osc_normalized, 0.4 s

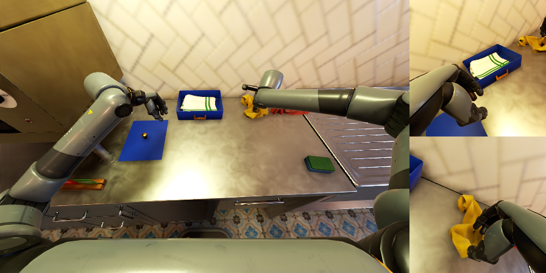R 704 -269 999, 0 -1 -100, 94 -35 0, 34, tips 17 23 123, 26 74 125, 6 73 125, -13 40 67. L 550 178 1077, -4 -34 -94, -99 12 0, 23, tips 16 -27 123, 25 -66 125, 6 -66 125, -14 -66 121. Base. Head 0 52. Camera 126 0 1465, 62 0 -78, 0 -100 0

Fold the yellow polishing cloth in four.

[-0.040, 0.040, -0.077, 0.004, 0.025, -0.239, 0.58, 0.006, 0.055, -0.013, 0.000, -0.024, -0.006, 0.000, -0.025, -0.012, -0.001, 0.000, -0.012, 0.000, 0.000, 0.000, 0.000, 0.000, 0.000, 0.53, 0.000, 0.000, 0.000, 0.000, 0.000, 0.000, 0.000, 0.000, 0.000, 0.000, 0.000, 0.000, 0.000, 0.000, 0.000, 0.000, 0.000]
